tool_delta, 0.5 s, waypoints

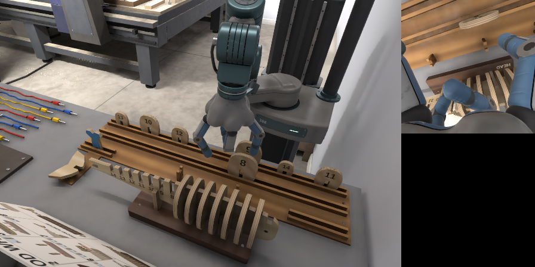R 70 428 466, -1 100 -1, 9 -1 -100, 84, tips 0 -126 136, 73 0 158, 0 -23 98, -38 0 158. Base. Camera 578, 2 63 78, 100 -3 0

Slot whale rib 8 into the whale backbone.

R548456525502501554499t500500500i500500500m500500501r500500500 B500500500
